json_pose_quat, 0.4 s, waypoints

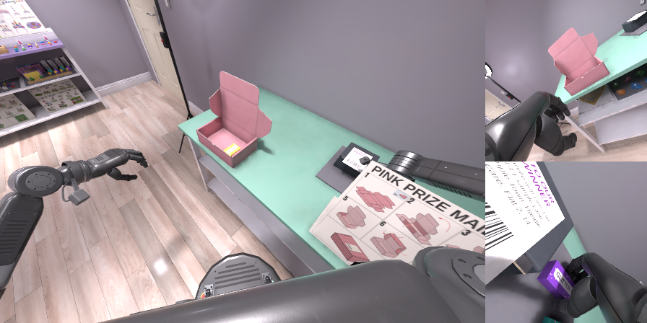R 292 -661 826, -32 -25 -91, 61 -79 0, 39, tips 15 18 125, 21 72 126, 4 72 125, -12 70 122, -27 71 110. L 459 282 932, 26 -23 -94, -70 63 -34, 34, tips 15 -22 124, 21 -71 125, 4 -72 125, -12 -72 121, -28 -74 110. Base. Head -10 50. Camera 80 -14 1391, 61 -11 -79, -17 -98 0
{"right": {"position": [0.292, -0.661, 0.826], "rotation": [0.066, 0.926, 0.315, -0.197], "gripper": 0.039, "thumb": [0.015, 0.018, 0.125], "index": [0.021, 0.072, 0.126], "middle": [0.004, 0.072, 0.125], "ring": [-0.012, 0.070, 0.122], "little": [-0.027, 0.071, 0.110]}, "left": {"position": [0.459, 0.282, 0.932], "rotation": [0.071, -0.399, 0.900, -0.160], "gripper": 0.034, "thumb": [0.015, -0.022, 0.124], "index": [0.021, -0.071, 0.125], "middle": [0.004, -0.072, 0.125], "ring": [-0.012, -0.072, 0.121], "little": [-0.028, -0.074, 0.110]}, "base": [0.000, 0.000, 0.000], "head": [-0.174, 0.874]}

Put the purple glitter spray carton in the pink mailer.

{"right": {"position": [0.293, -0.662, 0.857], "gripper": 0.022, "thumb": [0.016, 0.032, 0.123], "index": [0.021, 0.066, 0.125], "middle": [0.004, 0.067, 0.124], "ring": [-0.012, 0.068, 0.122], "little": [-0.027, 0.068, 0.110]}, "left": {"rotation": [0.065, -0.400, 0.900, -0.162], "middle": [0.004, -0.070, 0.125], "ring": [-0.012, -0.072, 0.122]}}
